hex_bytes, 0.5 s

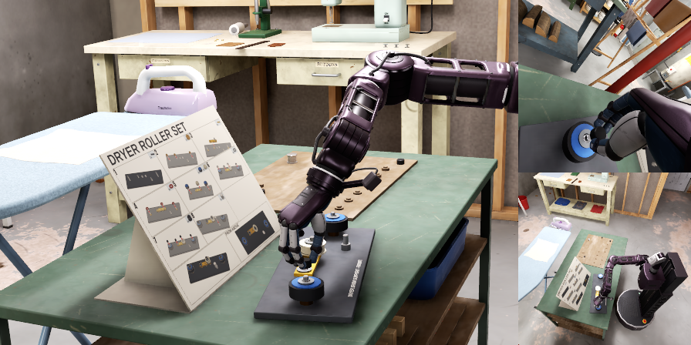R 50 517 1312, 0 100 1, -86 0 -51, 13, tips 12 23 104, 20 49 105, 5 50 106, -9 36 47, -18 35 43. Base. Camera 609, -1 27 96, 100 5 0

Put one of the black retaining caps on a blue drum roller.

8048088C781E7D1800FE9800800800800800800800800800800800800800800800800800800
